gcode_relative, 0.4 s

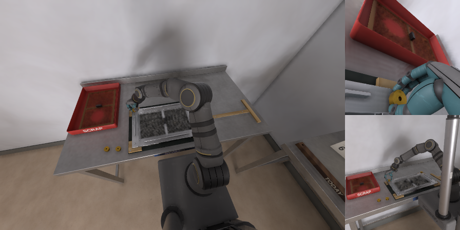R 518 299 35, 0 -1 -100, 56 83 -1, 19, tips 11 22 104, 21 52 106, 5 56 105. Base. Head -12 54. Camera 10 145 630, 57 -12 -81, -20 -98 0

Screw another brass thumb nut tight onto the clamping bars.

G91 G1 X-0.1 Y-0.4 Z0.0 A0.0 B0.1 C-0.3 S4.0
M100 (thumb) 1.0 3.4 -1.1
M100 (index) -0.1 -2.3 -1.0
M100 (middle) 0.5 -1.9 -0.9
